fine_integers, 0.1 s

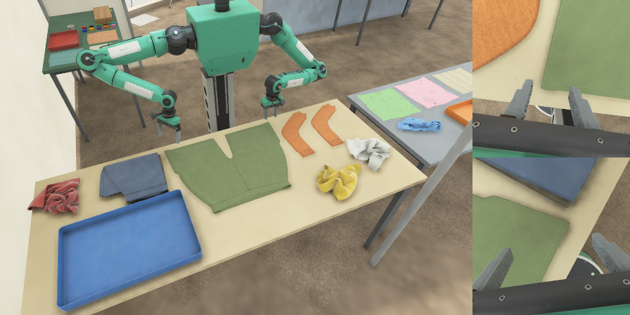R 295 -404 894, 15 -21 -97, -81 -59 0, 110. L 301 174 866, -1 0 -100, 0 -100 0, 50. Base. Camera 1461 -454 1870, -66 23 -72, 35 93 -2
29506,-40369,89367,26774,-13554,3520,11000,30056,17410,86587,31407,-74,-109,5000,0,0,0

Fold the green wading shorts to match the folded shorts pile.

31546,-38281,89572,27174,-12873,3554,10400,30076,17410,86577,31407,-73,-113,5000,14,11,-1
